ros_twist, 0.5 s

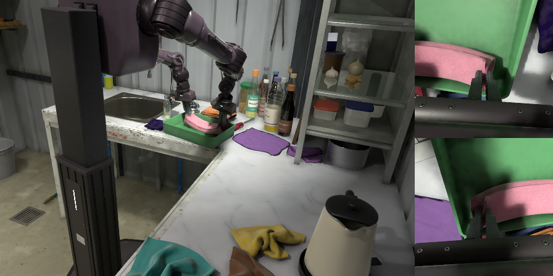R 605 -108 79, 15 14 -98, -2 99 14, 6. L 605 105 78, 14 -15 -98, 3 99 -14, 6. Camera -683 -862 676, 76 50 -42, 56 -83 5

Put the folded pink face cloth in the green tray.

right_twist: {linear: {x: 0.003, y: -0.003, z: -0.072}, angular: {x: 0.00, y: -0.01, z: 0.00}}
right_gripper: {position: 0.007}
left_twist: {linear: {x: 0.003, y: 0.002, z: -0.071}, angular: {x: 0.00, y: -0.01, z: 0.00}}
left_gripper: {position: 0.007}
